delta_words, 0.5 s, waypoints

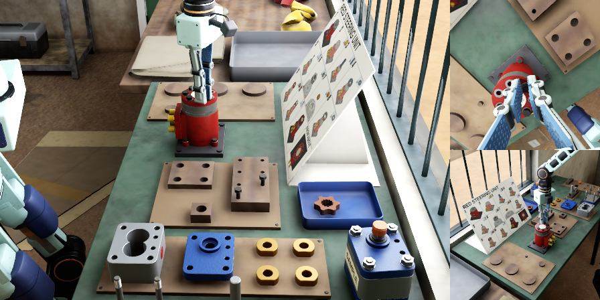R -60 559 1124, 0 100 1, -46 1 -89, 12. Base. Camera 1527, -1 53 85, 100 2 0

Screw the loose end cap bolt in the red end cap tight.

R left 4 near 3 cw 49 tipleft 1 close 5 B500500500
